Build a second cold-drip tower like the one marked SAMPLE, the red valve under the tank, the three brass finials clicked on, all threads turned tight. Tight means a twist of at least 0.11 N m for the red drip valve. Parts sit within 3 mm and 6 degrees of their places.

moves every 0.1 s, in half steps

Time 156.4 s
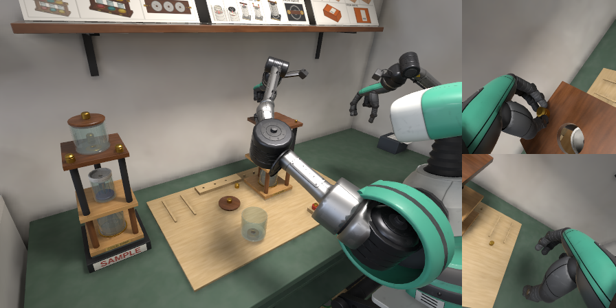C528 R625576482499600500462500592064t515507625i524586625m507587625r490540566l478539559e707572461 L537578498498599510512510401011t515465624i525441624m507438625r489457556l478458551e526566392

hold
hold
hold
hold
L500510500
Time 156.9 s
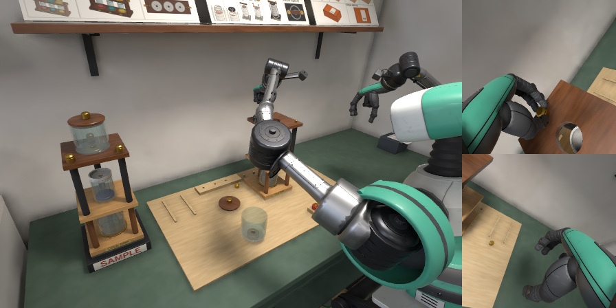C528 R625576482499600500462500592064t515507625i524586625m507587625r490540566l478539559e707572461 L537579498498599510512511401010t515465623i524441624m506439625r489457556l478458551e525566392

L500520500
L500528500500500500500
L499534502t503476490i497512495m500513494e490508492
hold
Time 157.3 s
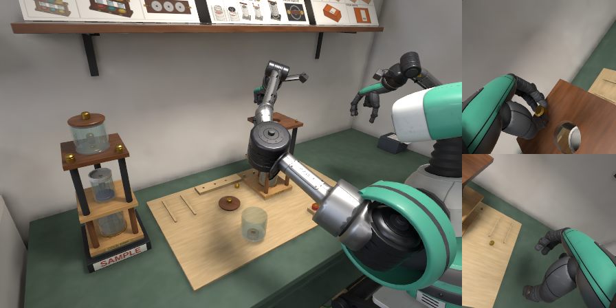C528 R625576481499600500462499592064t515507625i524586625m507587625r490540566l478539559e707572461 L538580497498599512512513402009t516463623i524440624m506438624r489457556l478458551e524567391

L497528503t503474489i497512496
L496518505t503474488i497514495
L497508503t503473487m499515493
L499498504
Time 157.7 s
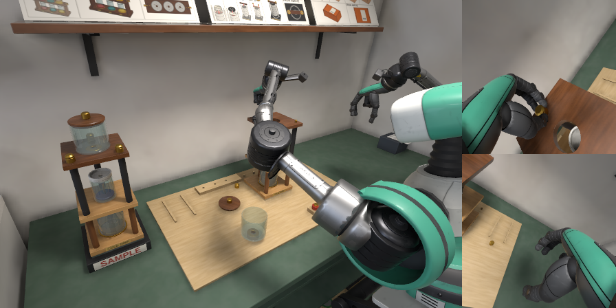C528 R625576482499600500462500592064t515507625i524586625m507587625r490540566l478539559e707573461 L537580497498599511512511401009t515463623i524440625m505438624r489457556l478458551e524566391

L499490502
L500488500
Lt503474488m501513494
hold
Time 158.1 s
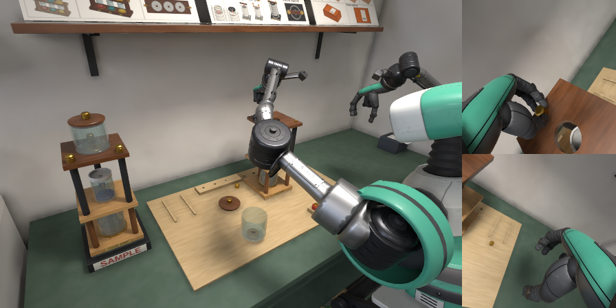C528 R625576482499600500462500592064t515507625i524586625m507587625r490540566l478539559e707573461 L537579498498599510512511401009t515463623i524440625m505438624r489457556l478458551e525566392

hold
Lt503476489i497512496
hold
L500500500t503477490m500512495
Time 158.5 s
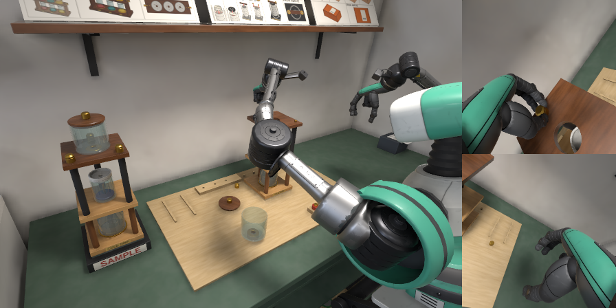C528 R625576482499600500462500592064t515507625i524586625m507587625r490540566l478539559e707573461 L537579498498599511512511401009t516463623i524440625m506438624r489457556l478458551e525566391

L501506498
L501508498t501488496i499506498m500506498
Lt499500500i500501500m500501500
Lt500501500i500499500m500499500
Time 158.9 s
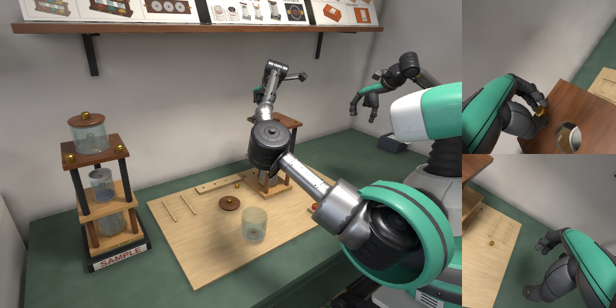C528 R625576482499600500462500592064t515507625i524586625m507587625r490540566l478539559e707573461 L537580498498599511512511401012t515465624i525439625m506438625r489457556l478458551e525566391

Lt500501500i500498500m500498500
L500502500t500501500i500497500m500498500
Lt500502500m500497500
Li500498500
Lt500502499m500498499
